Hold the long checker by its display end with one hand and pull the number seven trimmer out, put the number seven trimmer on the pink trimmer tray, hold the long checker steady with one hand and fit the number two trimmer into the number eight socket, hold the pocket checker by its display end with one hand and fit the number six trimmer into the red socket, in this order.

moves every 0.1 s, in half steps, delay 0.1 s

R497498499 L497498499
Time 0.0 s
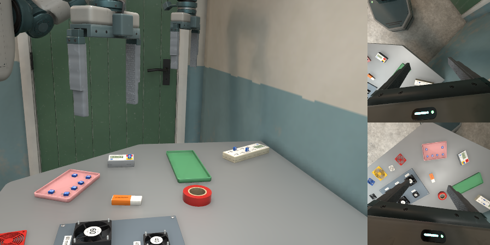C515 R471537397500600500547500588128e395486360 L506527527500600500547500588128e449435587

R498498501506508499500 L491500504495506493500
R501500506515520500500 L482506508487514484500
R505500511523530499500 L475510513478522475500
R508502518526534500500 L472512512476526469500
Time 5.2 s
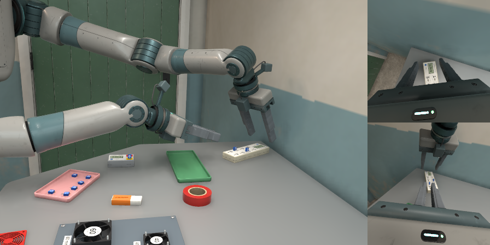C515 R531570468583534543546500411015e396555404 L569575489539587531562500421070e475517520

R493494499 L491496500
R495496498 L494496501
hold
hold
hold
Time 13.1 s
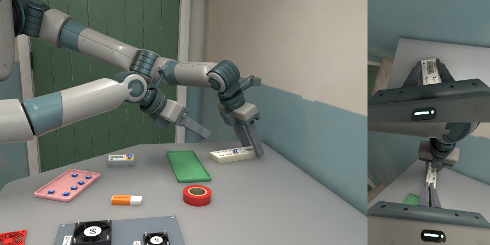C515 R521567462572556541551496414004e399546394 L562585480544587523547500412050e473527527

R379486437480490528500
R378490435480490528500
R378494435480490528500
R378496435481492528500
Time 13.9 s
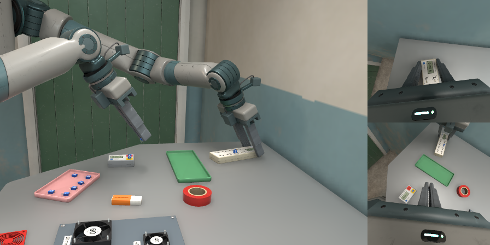C515 R478565439545584528561494421004e387533364 L562585481544587523547500412050e473527527

R378514435480492528500
R380520434479490531500
R383524435477490532500
R391532440476490535500
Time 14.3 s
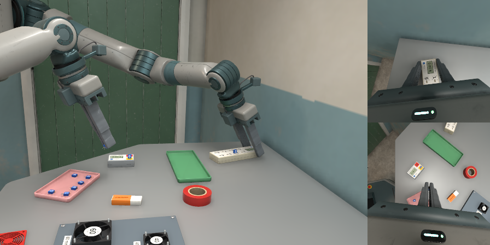C515 R458567427530593520566495425004e380529355 L562585480544587523547500412050e473527527

R401540447474490535500
R421546458473490538500
R442550471472490536500e532466512
R465536485481492526500e532466512
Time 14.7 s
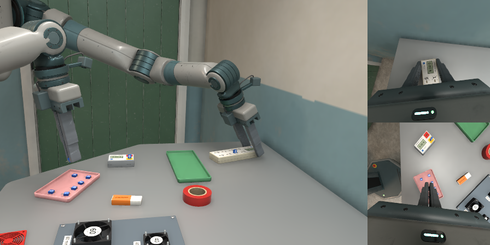C515 R442575419509599506571498430004e381526354 L562585480544587523547500412050e473527527

R483516492489496514500
hold
hold
hold
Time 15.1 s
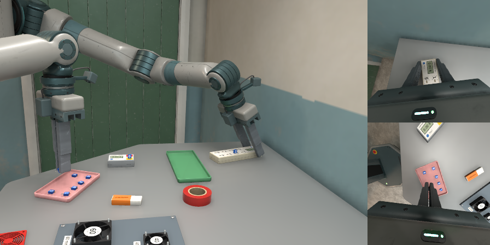C515 R439578417500600499573500431004e383523355 L562585480544587523547500412050e473527527

hold
hold
R498500501
R501502502
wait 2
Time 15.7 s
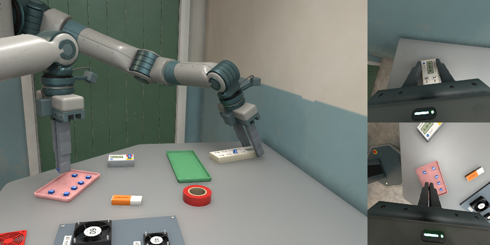C515 R439579417500600499573500431004e383523355 L562585480544587523547500412050e473527527

hold
hold
R498516501
R500534500
R500540500
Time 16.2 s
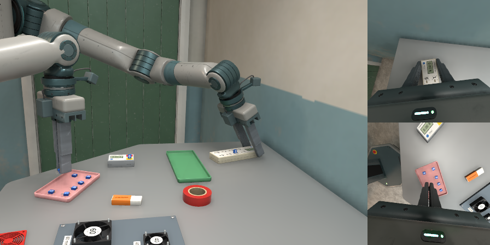C515 R439580418500600499573500431004e383524355 L562585480544587523547500412050e473527527

R500532500
hold
R497506499500500500511
R497500499
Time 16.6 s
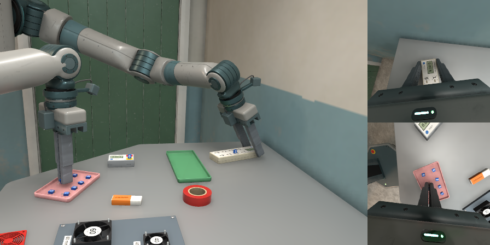C515 R440586418500600499573500431004e383526356 L562585480544587523547500412050e473527527

hold
hold
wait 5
R497496499
hold
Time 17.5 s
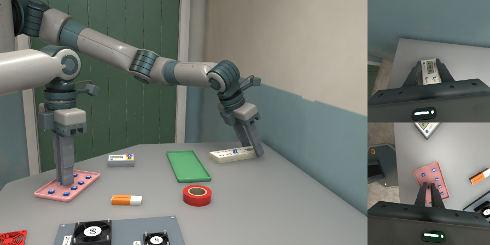C515 R440586417500600499573500431015e382526356 L562585480544587523547500412050e473527527

hold
hold
R501480502503500497500
R503462503506502493500
R517446510513506484500
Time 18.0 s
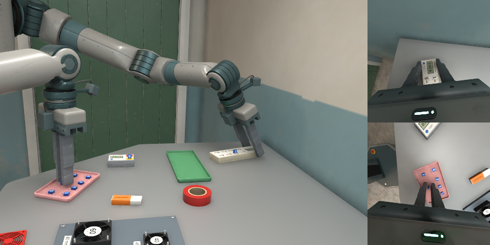C515 R440584417500600500573500431015e382525355 L562585480544587523547500412050e473527527

R537442519519508474500
R564444531525510467500
R586450543526510465500
R604458553527510467500
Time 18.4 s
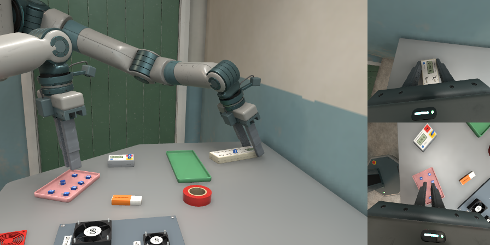C515 R448574421516598511569497428015e380525353 L562585480544587523547500412050e473527527

R612464558523508468500
R617472558522508471500
R620476559520508472500
R620482559519508474500 L496496502
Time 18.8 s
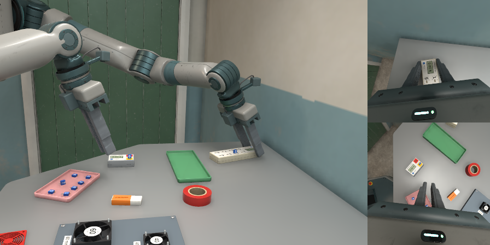C515 R468569431534591523564495424015e386528359 L562585480544587523547500412050e473527527

R620486559519506474500
R620490559519506474500
R620492559518508472500
R620494559519508472500
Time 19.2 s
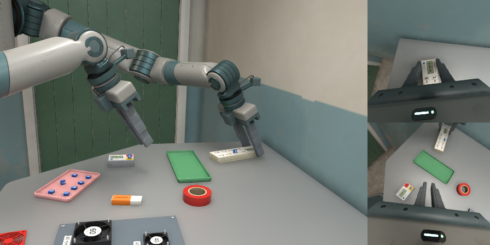C515 R489567441547582532561496421015e393532370 L562585481544587523547499412050e473527527

R620498559517508473500
R620502559519508472500
R620504559519508472500
R618510560520508472500
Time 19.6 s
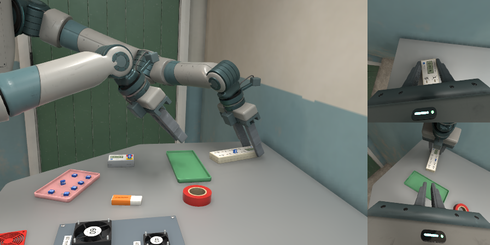C515 R508567450559572537557495418015e398535380 L562585481544587523547499412050e473527527

R617514558522508471500
R609520555521510469500
R598526549523510468500
R582532543524510465500
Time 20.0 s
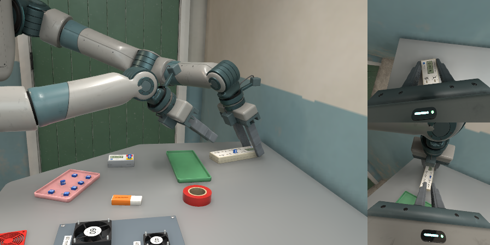C515 R531570461572554543552498415015e405540400 L562585481544587523547499412050e473527527

R567536534522510466500
R541528519516510476500
R518514507
hold
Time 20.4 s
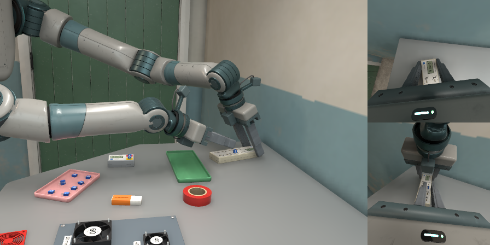C515 R543575467582536545548500412015e406544411 L562585481544587523547499412050e473527527

R496498500501502497500
hold
hold
R497498503
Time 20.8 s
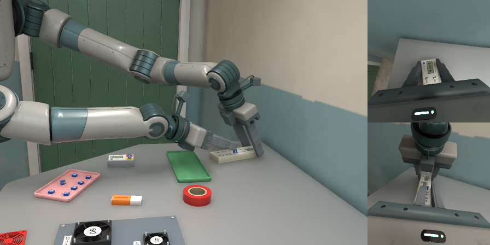C515 R543576467583534544547500412015e406544412 L562585481544587523547499412050e473527527

R500502504
R503504507
R504504509499500498500
R507506510
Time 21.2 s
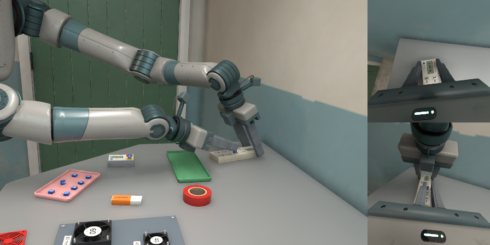C515 R544577468583534544547500412015e407543414 L562585481544587523547500412050e473527527

R508506509
R504504505
hold
hold
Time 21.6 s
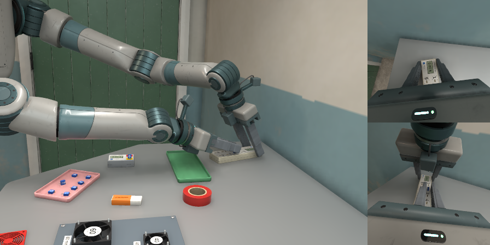C515 R547579469583534544547499412015e409541418 L562585481544587523547500412050e473527527

hold
R494494501500500500485
hold
hold
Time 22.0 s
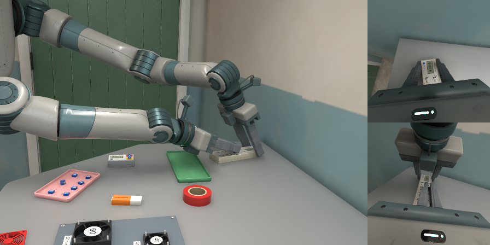C515 R547579469583534544547499412004e409541418 L562585481544587523547500412050e473527527

hold
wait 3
R491486500
R489480500
R480474500
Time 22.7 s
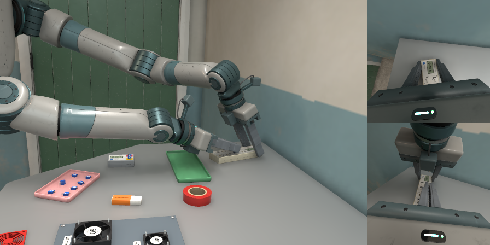C515 R547578469583534544547499412004e409541417 L562585481544587522547499411050e473527527

R467472499
R447482499
R434488498
R429494498
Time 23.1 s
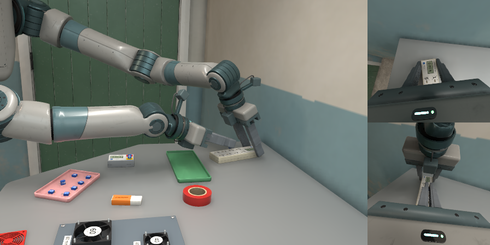C515 R540575469583534543547499411004e403548410 L562585481544587523547500412050e473527527

R436498497
R455502498
R476506500
hold
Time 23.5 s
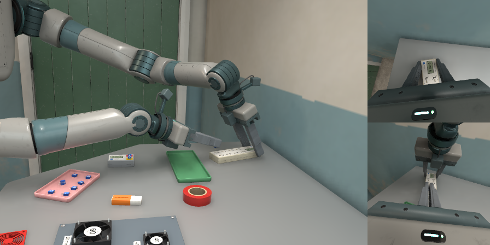C515 R532575468583534544547499412004e397555406 L562585481544587523547500412050e473527527

R496502502
hold
hold
hold
hold
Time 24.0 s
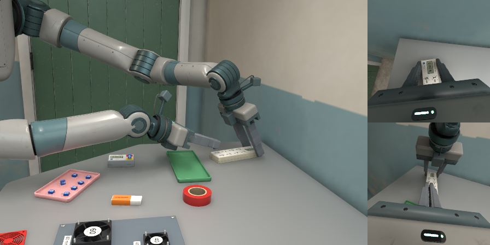C515 R532576469583534544547499412004e397556406 L562585481544587523547499412050e473527527

hold
R496496500
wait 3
R497500499
R500502500
hold
hold
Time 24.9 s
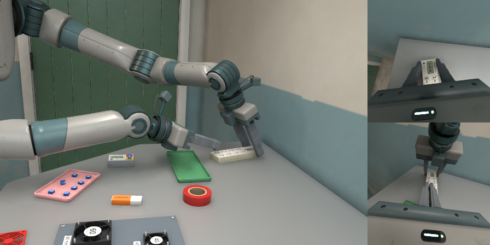C515 R532577468583534544547499412004e397555406 L562585481544587523547500412050e473527527

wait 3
R496498502
R496500502
R496504502
R496506500
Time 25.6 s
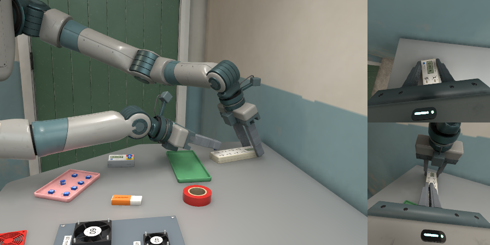C515 R532577469583534544547499412004e397555407 L562585481544587523547500412050e473527527

R496510500501500502500
R496512500
R496514500
R496514500
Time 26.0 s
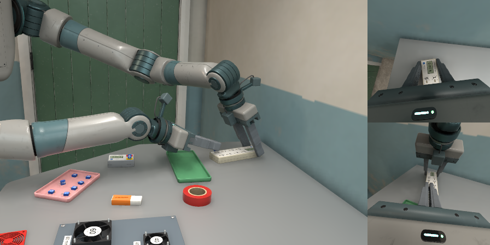C515 R532578469583533544547500412004e397555407 L562585481544587523547500412050e473527527

Re504494500
R496508500
R496500500
R496498500
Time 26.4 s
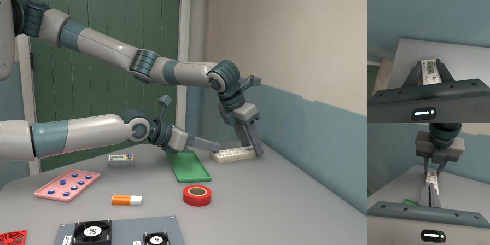C515 R532579469583533544547500412004e397555407 L562585481544587523547500412050e473527527

hold
hold
R496498500500500500512
hold
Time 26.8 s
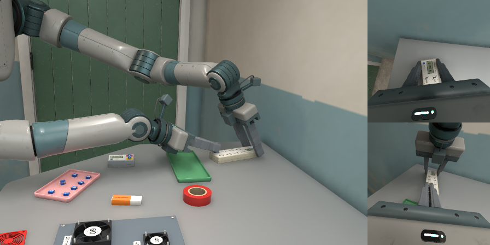C515 R532579469583534544547500412005e397555407 L562585481544587523546500411050e473527527

hold
hold
R496494500 L497496499500500500524
R487482495
R475468487499502503500 L496492500
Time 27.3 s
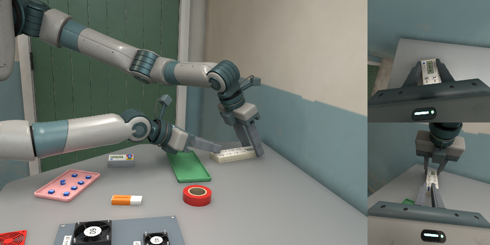C515 R532579469583534544547500412016e397556406 L562585481544587523547500412067e473527527

R462454473497504512500 L496468500
R451448458493506523500e496486456 L495440498
R441446434489508531500e499470437 L487418495501508502500
R433452416487510534534e500462426 L472412486500514504500
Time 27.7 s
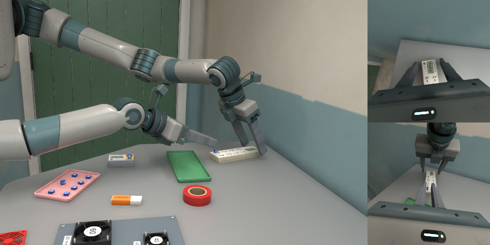C515 R526571464581542541544501410016e394555399 L562579480544587523546499411074e474523528

R428460400488510533500 L442424473501522506500
R427468397489508531540 L413440455499524507473
R427474392490508528520 L390460443501524506500
R427478392490506528500 L380472441501522506460
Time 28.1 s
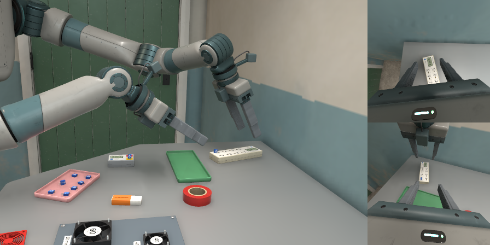C515 R514565447574559533538503408070e392550385 L552567475544588517535500406056e474523534

R429480391491506526500 L377480438501520506475
R431482391491506526500 L377488438499518507500
R430484389491506526500 L376492436499516507500e497506484
R430484389491506526500 L376496436499516507500e506482484
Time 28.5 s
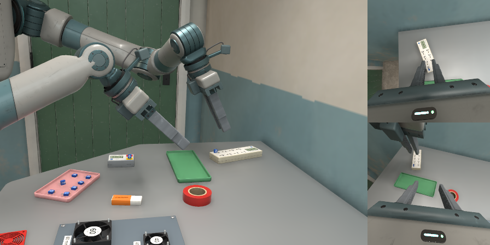C515 R502562428565571526534504406070e387543372 L531563465544589511523501403021e473526534

R430486389491506526500 L376498436501516506500e513460484
R430488389491506526500 L376502436501516506500e515450478
R432490388491506526500 L374506437501516506500e515442469
R432490388491508526500 L374508437499514507500e515436463
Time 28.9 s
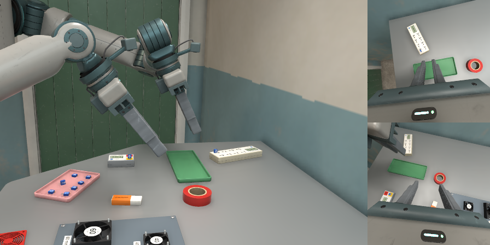C515 R491560411556580521530504405070e383539363 L513563455543590508515501401021e475520533

R432492390490508528500 L374510437499514507500e512432453
R432492390489508531500 L377514438499514507500e506448443
R434492393488508533500 L377516438500516509500e501460436
R439494400487510536500 L378520440500516509500e495472428
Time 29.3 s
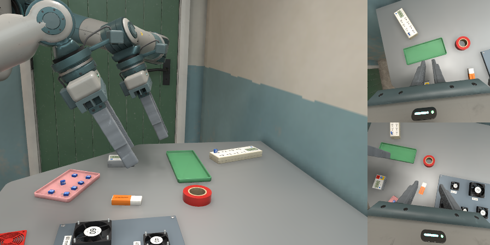C515 R478559389541590513525503403070e376529352 L489565443540591503504501400021e477508523

R450496421486510539500 L380522439499518507500
R463496440486510539500e534442503 L381528443499520507500
R477496467490508528500e531454506 L389534446499520507500
Re517472504 L400538450499522507500
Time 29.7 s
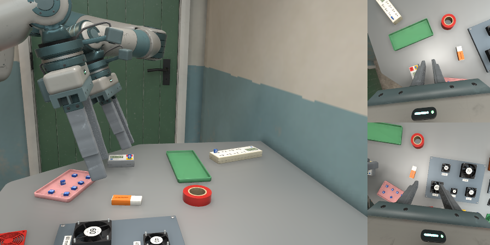C515 R470559376523597506519501402070e378523351 L470569433538593499495501400021e476507513

L414548457499524507500
L431552467499524507500
L457546482499518507500
L480534494
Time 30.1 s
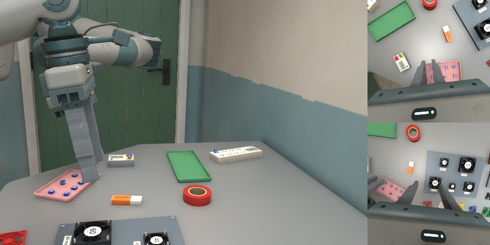C515 R469558374517599503517500401070e380519351 L455577425533594494481501402021e472513504

hold
hold
L498500501
hold
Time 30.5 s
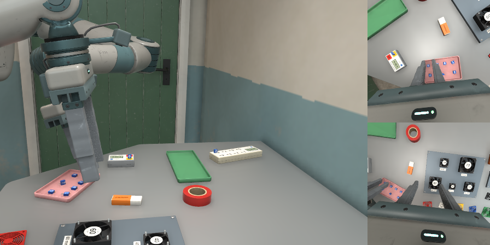C515 R469558374517599503517500401070e380519351 L452582424531595492477500403021e471516504

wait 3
R502498504 L500498504
hold
L502498504
hold
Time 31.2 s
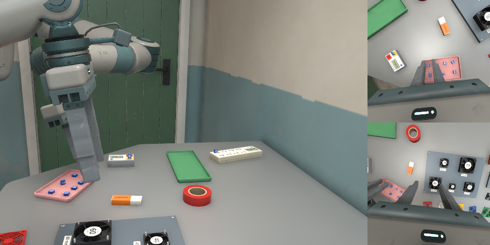C515 R470559375517599503517500401070e380519351 L452582425531595492477500403021e471516505

hold
hold
L499500503500500500494
L499502503501500497500
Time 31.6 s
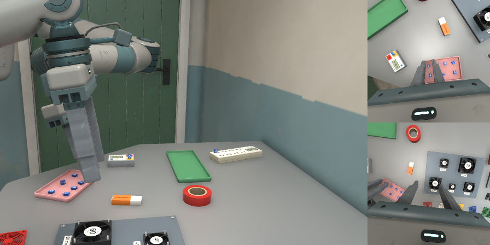C515 R470559375517599503517500401070e380519351 L453582424531595492477500403021e471516505

L500506504
L499510503
L501512502
L501510502
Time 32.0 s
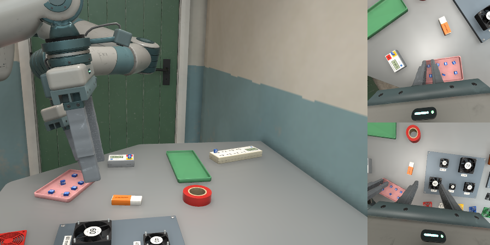C515 R470558375517599503517500401070e380519351 L453584425532594493477501403015e471517504

L500508504
L500506504500496500500
L499506503500490500500
L498502501500482500500
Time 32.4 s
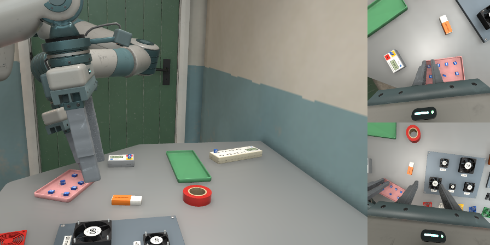C515 R470558375517599503517500401070e380519351 L453585425532594494479501402015e471518504

L498500501500476500500
hold
L499500503499490498500
hold
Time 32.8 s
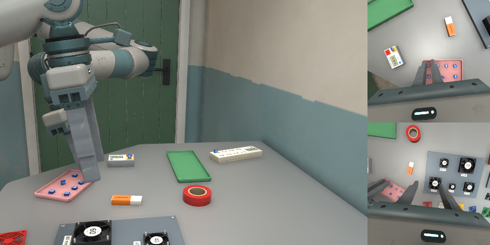C515 R470559374517599503517500401070e380519351 L453585425533594497490501401015e470519502

L499498503500498500485
hold
L499498503500500500500
hold
